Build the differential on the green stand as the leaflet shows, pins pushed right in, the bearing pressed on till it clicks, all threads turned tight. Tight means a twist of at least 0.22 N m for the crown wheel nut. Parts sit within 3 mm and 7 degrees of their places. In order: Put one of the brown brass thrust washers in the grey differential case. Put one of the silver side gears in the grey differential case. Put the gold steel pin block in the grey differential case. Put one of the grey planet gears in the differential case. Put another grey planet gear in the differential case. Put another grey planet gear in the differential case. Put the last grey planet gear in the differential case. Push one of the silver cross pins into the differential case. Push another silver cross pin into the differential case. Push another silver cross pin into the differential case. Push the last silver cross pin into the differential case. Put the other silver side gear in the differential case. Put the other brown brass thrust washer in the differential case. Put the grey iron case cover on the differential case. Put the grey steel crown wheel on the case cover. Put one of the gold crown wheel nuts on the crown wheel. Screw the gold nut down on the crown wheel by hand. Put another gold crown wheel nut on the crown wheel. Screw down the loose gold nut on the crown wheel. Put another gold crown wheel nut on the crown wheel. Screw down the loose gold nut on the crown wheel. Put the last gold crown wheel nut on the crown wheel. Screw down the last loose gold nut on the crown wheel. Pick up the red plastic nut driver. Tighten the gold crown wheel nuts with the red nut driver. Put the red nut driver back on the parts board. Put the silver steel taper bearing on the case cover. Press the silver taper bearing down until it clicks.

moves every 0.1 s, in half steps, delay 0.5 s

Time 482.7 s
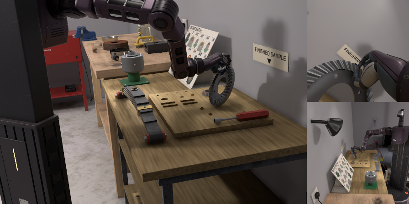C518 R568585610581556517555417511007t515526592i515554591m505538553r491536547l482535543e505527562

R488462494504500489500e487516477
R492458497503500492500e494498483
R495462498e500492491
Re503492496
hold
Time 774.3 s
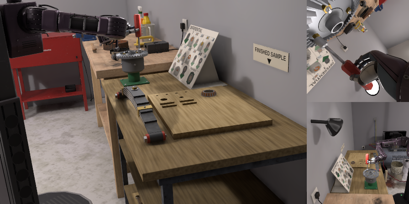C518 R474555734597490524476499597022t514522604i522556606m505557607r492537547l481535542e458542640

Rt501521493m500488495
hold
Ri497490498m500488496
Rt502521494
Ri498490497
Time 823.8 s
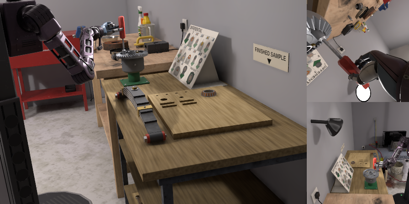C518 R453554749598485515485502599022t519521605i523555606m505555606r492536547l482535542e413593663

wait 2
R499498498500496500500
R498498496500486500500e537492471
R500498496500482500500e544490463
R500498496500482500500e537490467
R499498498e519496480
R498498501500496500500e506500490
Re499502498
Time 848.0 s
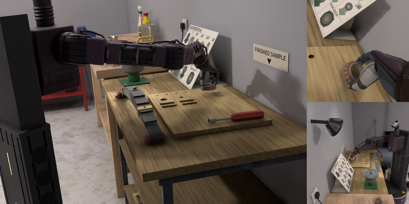C518 R552611644501600500572499569060t512504604i520576606m505576605r491535547l482535543e511561565

R417448567500464500500e489480541
R418448564500462500500e487476546
R417446567500462500500e482476555
R417448567500464500500e478476560
R417448567500464500500e472480562
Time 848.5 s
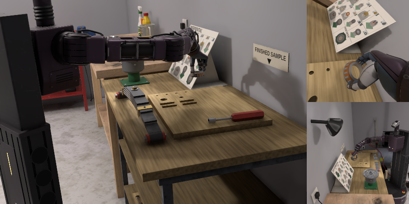C518 R538596657501600500554500584060t512504604i520576606m505576605r491535547l482535543e510554571

R417448567500464500500
R418450564501464502500
R424452559501466502500
R432458553500470500500
R448468540500478500500t502520499r500501499
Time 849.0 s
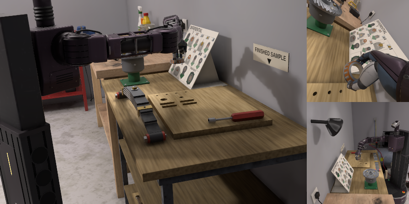C518 R517583674501600500524500597060t512504604i520576606m505576605r491535547l482535543e505548585

R464478526500486500500
R484488512502492499500
R493494503
hold
hold
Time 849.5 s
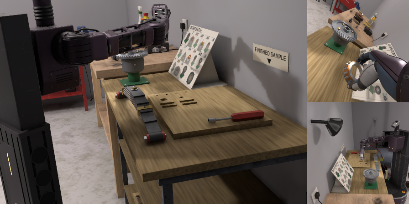C518 R499573688500600500496500600060t512504604i520576606m505576605r491535547l482535543e495543600

hold
B501501501
B504508506
B511520516
B518534528
B524545536
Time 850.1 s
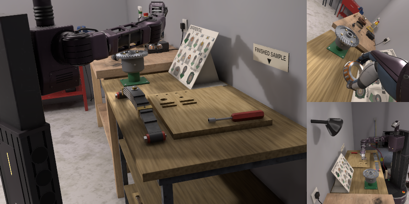C518 R497571690500600500493500600060t513504605i520576606m505576605r491536547l482535543e493542602

Rt500520498m501490499 B527550540
B526549539
B522542534
B516530524
B508515513
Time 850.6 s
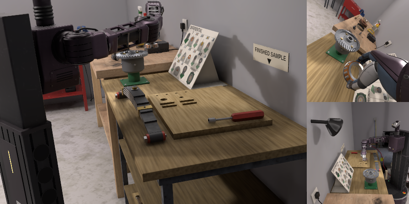C518 R488571705500600501487499599060t513504605i520576605m505576605r491536547l482535543e486542623

hold
hold
hold
hold
hold
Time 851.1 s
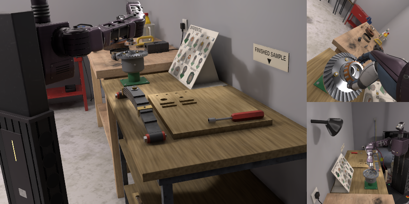C518 R463572739500600500476500597059t513504604i520576605m506576605r491536547l482535543e474542652

hold
hold
hold
hold
hold
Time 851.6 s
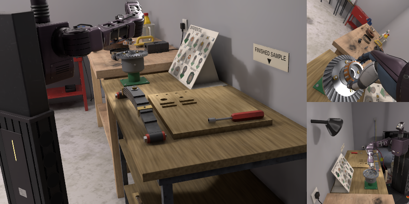C518 R463572738500600500476500597059t513504604i520576605m506576605r491536547l482535543e474542651

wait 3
R500512504
R505526511498500501500
R507536514496500502500
R505534515
R503528510
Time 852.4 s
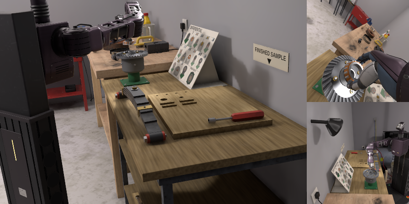C518 R463572738500600500476500597059t513504604i520576605m506576605r491536547l482535543e474542651

R499518503
R499508498500500500500
hold
R497498499
hold
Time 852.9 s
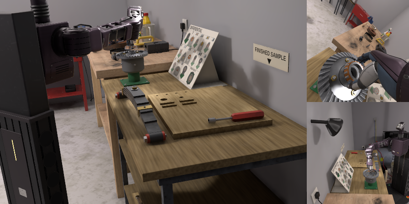C518 R465579741499600499476501597059t513504604i520576605m506576605r491536547l482535543e470545654

hold
R497500499
R498502501499502498500t502519499m499490499
R498504501
hold
R496502497
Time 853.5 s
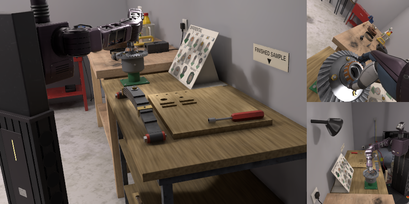C518 R465581742499600498476501597059t513504604i520576605m506576605r491536547l482535543e470547655

R495502498
R496502497
R496502497
R497504499t500519498m501490499
R497506499
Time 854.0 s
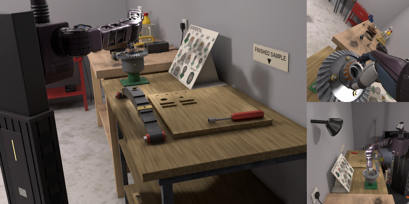C518 R465582742499600498477502597060t514504605i520576605m505576605r491536547l482535543e469547655

R497508499
R497510499
R497510499
R497508499
R497504499
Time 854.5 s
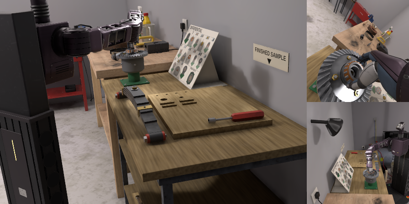C518 R465584742499600498477502597059t513504604i520576605m505576605r491536547l482535543e469548655

hold
hold
hold
hold
hold
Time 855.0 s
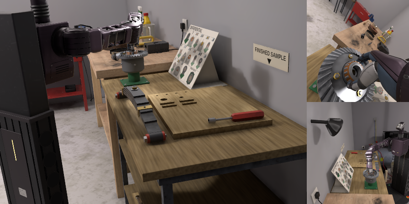C518 R465586742499600498477502597060t513504604i520576605m505576605r491536547l482535543e470549655

R497502499t500510500i499496500m500495500
Rt501500500i500499500m500499500
Rt500498500i500502500m500502500
R497500499t500496500i500504500m500504500
Rt500493500i500506500m500506500r500500501l500500501
Rt500495500r500498505l500499503
Rt500498500i500501500m500502500r500499504
Ri500498500m500499500r500498504l501498504
R497494499r500500504l500500503
R496486497502498499500
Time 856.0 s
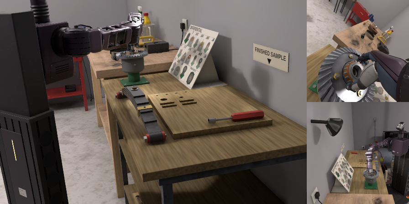C518 R465586742499600498477502597068t513499604i520580605m505580605r491536547l482535543e469550655

R496478497l500500501
R497478499504500498500r500500502l500500501
R497482499
hold
hold
